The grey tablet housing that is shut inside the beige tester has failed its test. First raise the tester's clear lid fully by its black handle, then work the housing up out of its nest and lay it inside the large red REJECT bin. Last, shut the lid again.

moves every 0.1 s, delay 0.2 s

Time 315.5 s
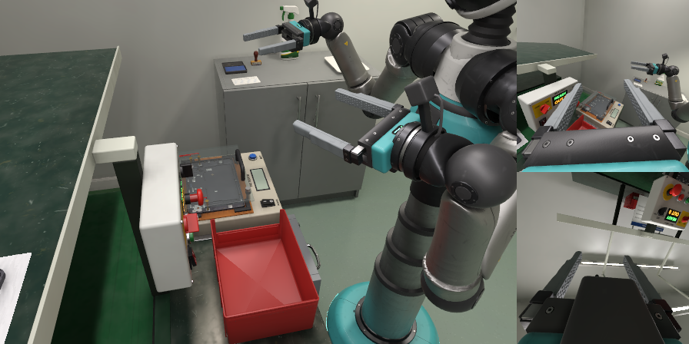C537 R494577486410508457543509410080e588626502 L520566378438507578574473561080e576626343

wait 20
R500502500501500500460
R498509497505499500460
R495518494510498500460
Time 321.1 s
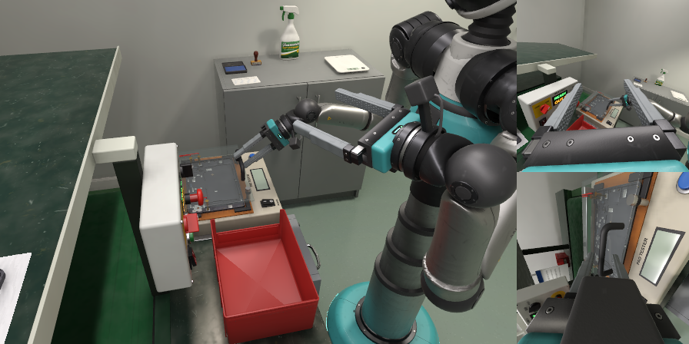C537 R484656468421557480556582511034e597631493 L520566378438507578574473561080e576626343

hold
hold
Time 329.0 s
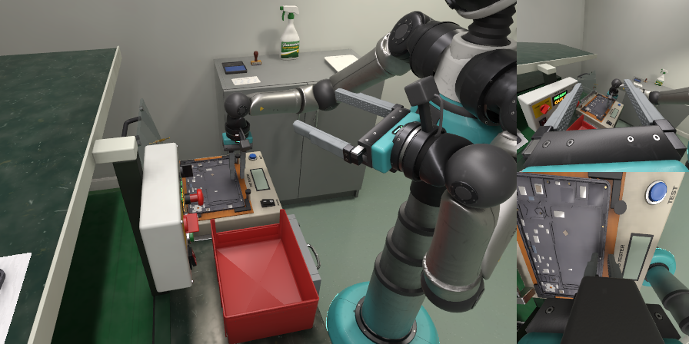C537 R483673472497600499598504519018e548616496 L520566378438507578574473561080e576626343

R500506500
R500506500
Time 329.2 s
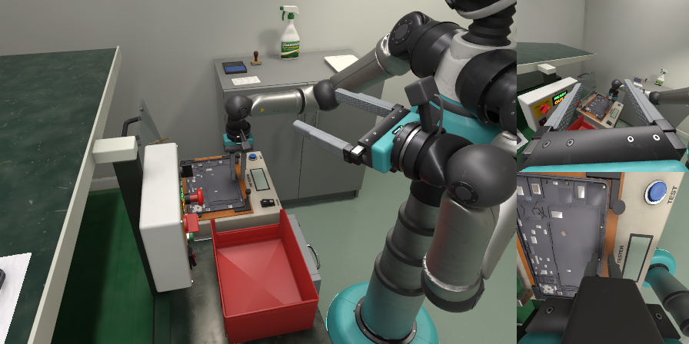C537 R484674472497600500598503519018e549616496 L520566378438507578574473561080e576626343

R500500500
hold
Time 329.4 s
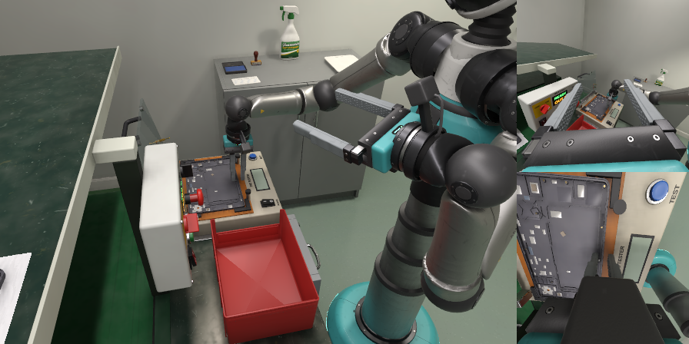C537 R483675472496600500598504519018e548616496 L521566378438507578574473561080e576626343

hold
hold
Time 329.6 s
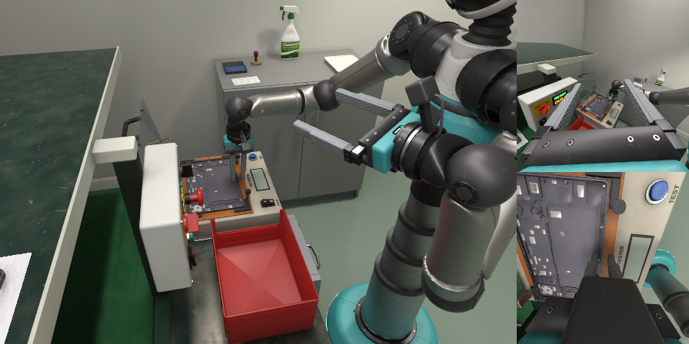C537 R483674472497600500598503519018e549616496 L520566378438507578574473561080e576626343

hold
hold
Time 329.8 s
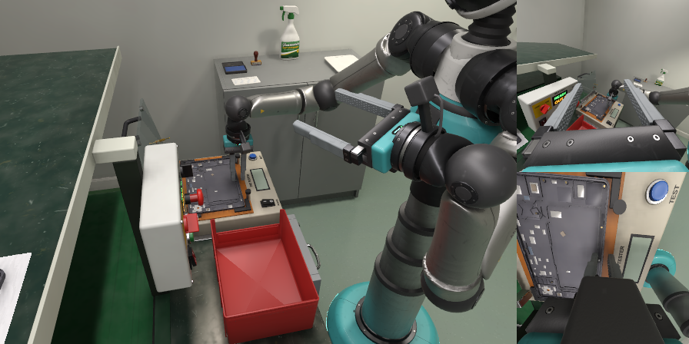C537 R484675472497600500598503519018e548616496 L521566378438507578574473561080e576626343

R500500500500500500482
hold
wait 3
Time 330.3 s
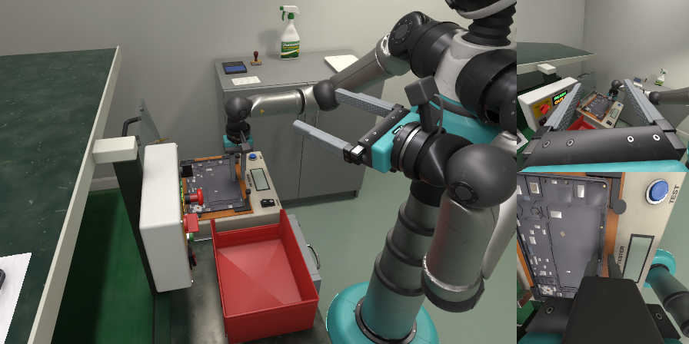C537 R483675472497600500598503519018e548616496 L520566378438507578574473561080e576626343

hold
hold
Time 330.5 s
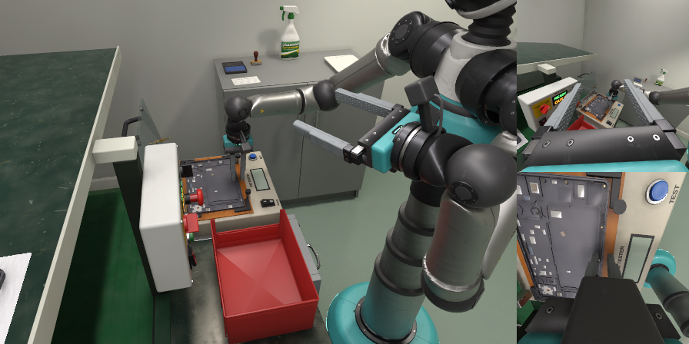C537 R483674472497600500598503519011e548616496 L520566378438507578574473561080e576626343

hold
hold
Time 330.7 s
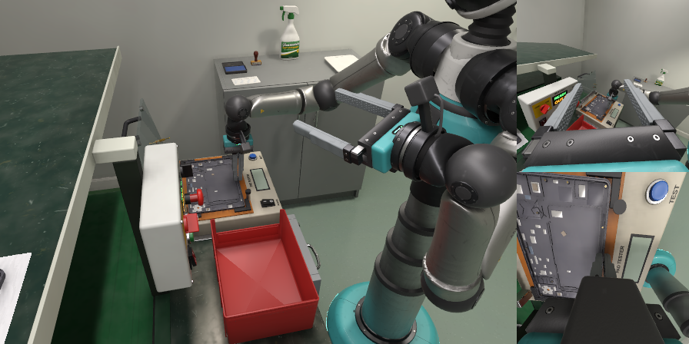C537 R483674472497600500598503519003e548616496 L520566378438507578574473561080e576626343

hold
hold
R500493500499500500500
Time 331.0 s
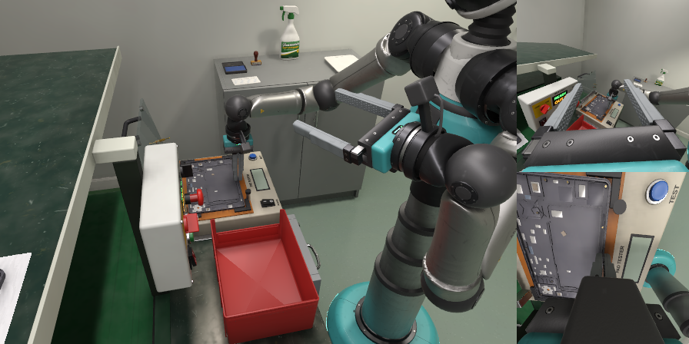C537 R483674472497600500598503519003e548616496 L520566378438507578574473561080e576626343

R501486500
R504477501
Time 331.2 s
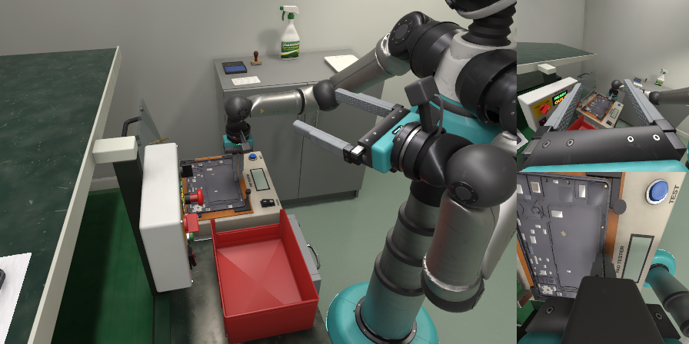C537 R484674472497600500598503519003e548616496 L520566378438507578574473561080e576626343

R508471500
R516469493e503488517
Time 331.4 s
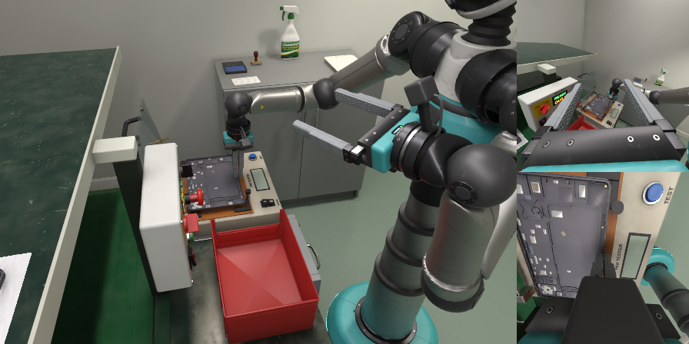C537 R484670472497600499598503519003e548616497 L520566378438507578574473561080e576626343

R524470485500500500500e502483520
R526476470e496484513
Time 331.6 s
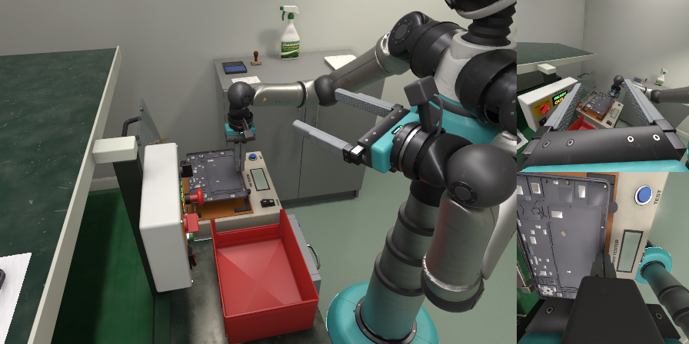C537 R486664471497600499598504519003e549614499 L520566378438507578574473561080e576626343

R524485457e488488501
R521491452500500499500e482492491
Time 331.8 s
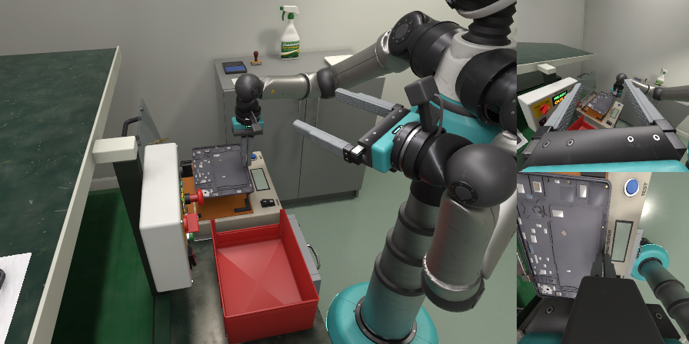C537 R492657467496600499598504519003e549610504 L521566378438507578574473561080e576625343

R519493450500500498500e478493484
R518495449499499498500e476492479
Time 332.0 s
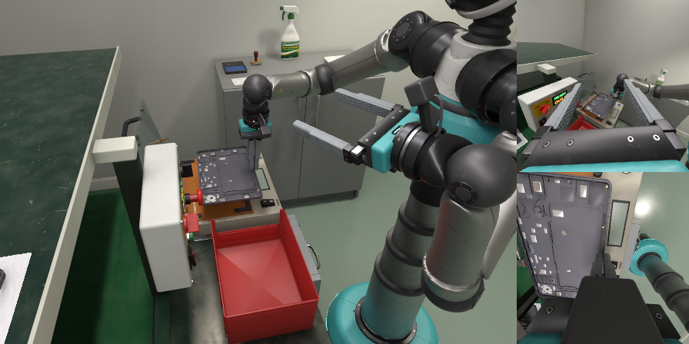C537 R497655457496600500598504519003e547608505 L520566378438507578574473561080e576626343

R516497449499499498500e476492475
R516498449e476493470
